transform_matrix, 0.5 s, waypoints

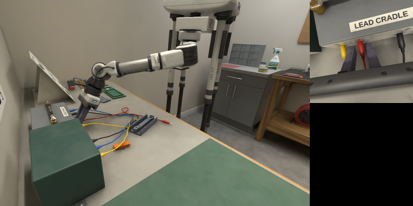R 912 -210 45, 50 -19 -85, -36 -93 0, 25. Base. Camera 1231 335 372, -80 -45 -40, -51 86 3
matrix: 0.789 -0.357 0.499 0.912 -0.303 -0.934 -0.190 -0.210 0.534 -0.001 -0.845 0.045; gripper: 0.025
base: 0.000 0.000 0.000

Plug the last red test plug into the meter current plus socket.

matrix: 0.823 -0.209 0.528 0.883 -0.176 -0.978 -0.113 -0.185 0.540 0.000 -0.842 0.082; gripper: 0.046
